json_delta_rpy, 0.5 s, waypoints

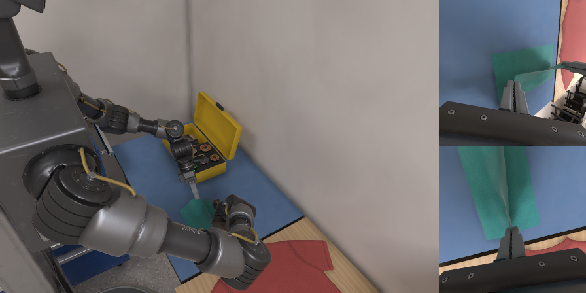R 472 -121 53, 13 21 -97, 99 -1 13, 2. L 484 105 57, 1 -60 -80, -33 -76 56, 1. Base. Camera 88 -672 1072, 41 64 -65, 85 -52 3

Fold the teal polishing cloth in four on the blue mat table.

{"right": {"position": {"x": 23.0, "y": 1.1, "z": -12.9}, "rotation": {"roll": -0.1, "pitch": 3.4, "yaw": 0.0}, "grip": 0.00}, "left": {"position": {"x": 26.3, "y": 0.7, "z": -15.0}, "rotation": {"roll": 9.1, "pitch": 6.5, "yaw": 11.2}, "grip": 0.00}}
